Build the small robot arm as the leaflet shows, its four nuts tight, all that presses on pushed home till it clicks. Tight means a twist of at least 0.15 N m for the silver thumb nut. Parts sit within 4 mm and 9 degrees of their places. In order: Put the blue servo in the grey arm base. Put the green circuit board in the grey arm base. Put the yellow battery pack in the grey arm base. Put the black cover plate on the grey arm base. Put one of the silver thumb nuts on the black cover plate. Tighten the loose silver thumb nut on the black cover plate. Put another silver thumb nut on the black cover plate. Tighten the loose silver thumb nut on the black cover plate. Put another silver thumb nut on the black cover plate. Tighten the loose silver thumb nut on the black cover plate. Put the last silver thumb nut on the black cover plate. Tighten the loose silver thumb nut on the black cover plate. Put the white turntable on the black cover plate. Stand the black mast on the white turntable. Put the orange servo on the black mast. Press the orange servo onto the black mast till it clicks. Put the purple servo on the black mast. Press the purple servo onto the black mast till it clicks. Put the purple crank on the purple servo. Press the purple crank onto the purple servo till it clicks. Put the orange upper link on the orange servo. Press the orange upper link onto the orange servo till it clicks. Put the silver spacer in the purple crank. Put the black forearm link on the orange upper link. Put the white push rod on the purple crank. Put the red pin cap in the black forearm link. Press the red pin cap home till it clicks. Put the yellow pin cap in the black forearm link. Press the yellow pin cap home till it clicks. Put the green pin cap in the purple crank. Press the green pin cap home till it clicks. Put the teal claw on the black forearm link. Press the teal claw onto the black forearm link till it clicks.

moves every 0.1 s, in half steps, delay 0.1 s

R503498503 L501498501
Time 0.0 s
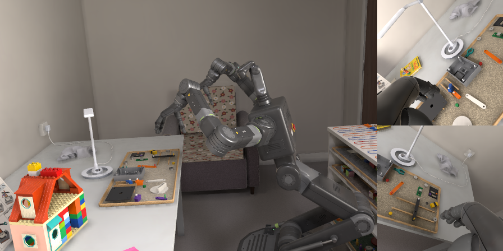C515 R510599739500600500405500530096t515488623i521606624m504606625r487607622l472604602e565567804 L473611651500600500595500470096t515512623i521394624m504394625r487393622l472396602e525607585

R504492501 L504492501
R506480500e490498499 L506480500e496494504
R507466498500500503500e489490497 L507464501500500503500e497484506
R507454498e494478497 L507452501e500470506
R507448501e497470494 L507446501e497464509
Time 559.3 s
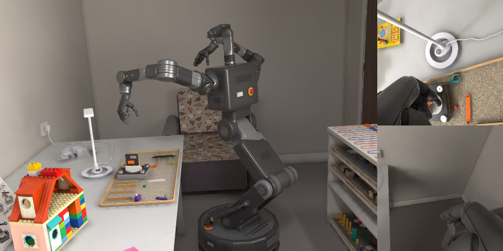C515 R517560907474591468422500562096t515488623i521606624m504606625r487607622l472604602e613562907 L416612727553584504576450542035t515487624i515419625m507456574r490460566l478461560e470547686

L491516469472472498500
L491520469472474501500
L491522469469474504500
L494522469469474506500
L495524468470474508500
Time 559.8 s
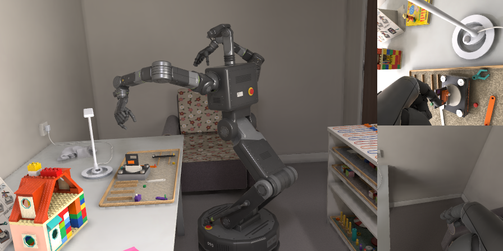C515 R517560907474591468422500562096t515488623i521606624m504606625r487607622l472604602e613562907 L413617718554584496562464570035t515487624i515419625m507456574r490460566l478461560e463549690

L494526466472474509500
L494530466471474511500
L495532465471476513500
L496534466472478515500
L499534466472478518500
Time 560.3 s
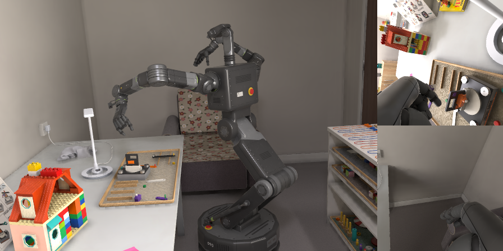C515 R517560907474591468422500562096t515488623i521606624m504606625r487607622l472604602e613562907 L411625709548586486545489588035t515487624i515419625m507456574r490460566l478461560e458553693

L501536467471478519500
L502538466471480519500
L502536469474482519500
L502522480482488513500
hold
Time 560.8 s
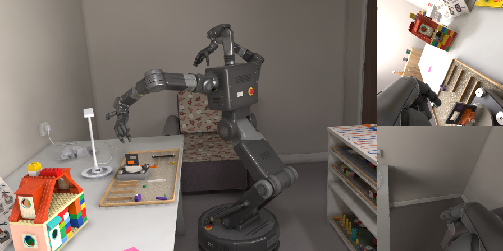C515 R517560907474591468422500562096t515488623i521606624m504606625r487607622l472604602e613562907 L410634700538589473528518595035t515487624i515419625m507456574r490460566l478461560e455560695

hold
hold
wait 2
L502498504
hold
hold
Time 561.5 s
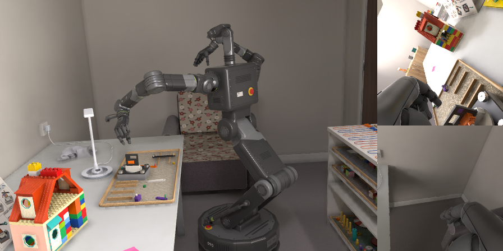C515 R517560907474591468422500562096t515488623i521606624m504606625r487607622l472604602e613562907 L410636699536588470525521594035t515487624i515419625m507456574r490460566l478461560e454561695

hold
L504516490490494510500
L507534479479486519500
L509544476475484523500
L509538479476488522500
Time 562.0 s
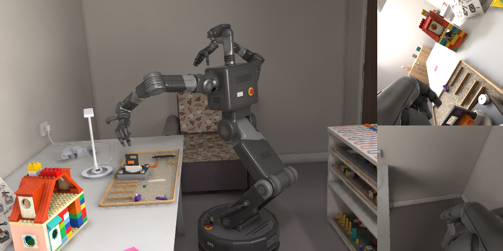C515 R517560907474591468422500562096t515488623i521606624m504606625r487607622l472604602e613562907 L411639697532589466519529594035t515487624i515419625m507456574r490460566l478461560e453564695

L512534481485492513500
L512532484493496507500
L508518491
L504506498
hold
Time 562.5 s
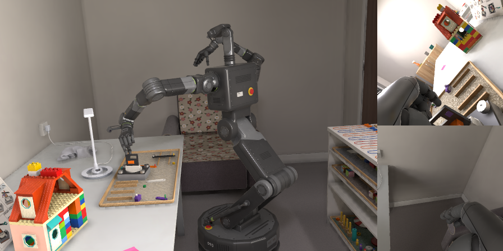C515 R516560907474591468422500562096t515488623i521606624m504606625r487607622l472604602e613562907 L412648692524587458509541591035t515487624i515419625m507456574r490460566l478461560e452570696

hold
L503506500499502499500
L506516497496502499500
L508522494494502500500
L506520494494500500500
L506516494
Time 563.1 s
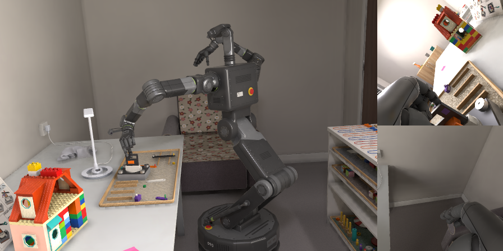C515 R517560907474591468422500562096t515488623i521606624m504606625r487607622l472604602e613562907 L413651691524586456510543590035t515487624i515419625m507456574r490460566l478461560e452572696

L506512494
L506510494499500501500
L504510496
L503506497
hold
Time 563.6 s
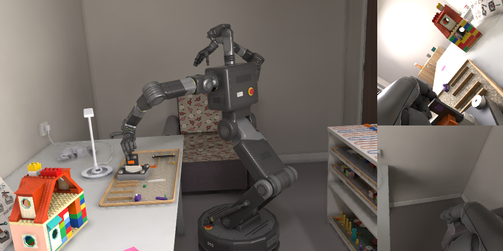C515 R517560907474591468422500562096t515488623i521606624m504606625r487607622l472604602e613562907 L414655689524586454510545589035t515487624i515419625m507456574r490460566l478461560e452575696

hold
L501498501
hold
Lt500495500i500505500
hold
Lt500495500i500505500
Lt500496500i500505500
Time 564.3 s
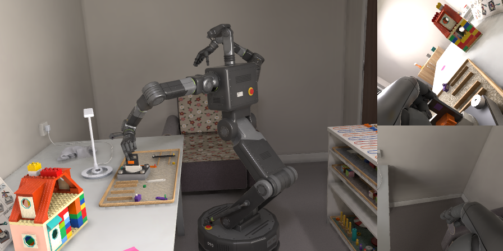C515 R517560907474591468422500562096t515488623i521606624m504606625r487607622l472604602e613562907 L414655689524586454510545589028t515483624i515424625m507456574r490460566l478461560e452575696

Lt500496500i500505500
Lt500496500i500505500
Lt500496500i500502500
Lt500496500i500499500
Lt500496500
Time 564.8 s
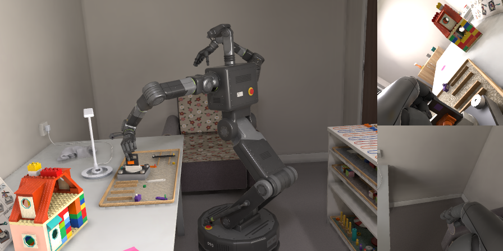C515 R517560907474591468422500562096t515488623i521606624m504606625r487607622l472604602e613562907 L414655689524586454510545589020t515478625i515429625m507456574r490460566l478461560e452575696

Lt500495500
Lt500495500
Lt500495500
Lt500495500
Lt500495498i501505499r500500499
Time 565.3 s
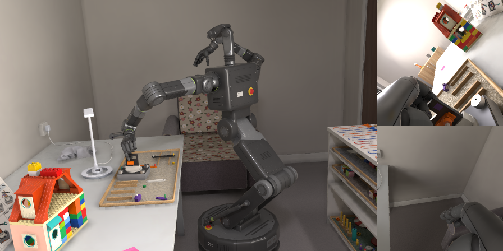C515 R517560907474591468422500562096t515488623i521606624m504606625r487607622l472604602e613562907 L414655689524586454510545589015t515472625i515427625m507456574r490460566l478461560e452575696

Lt502480493i503521495m500500498r500500497l500499498
Lt505464483i506537485m500500497l501500497
Lt507454473i508543477m500500497r500500497l501499497
Lm500500497r500500497l501499497
Lt507455473i508542476m500500497r500500497
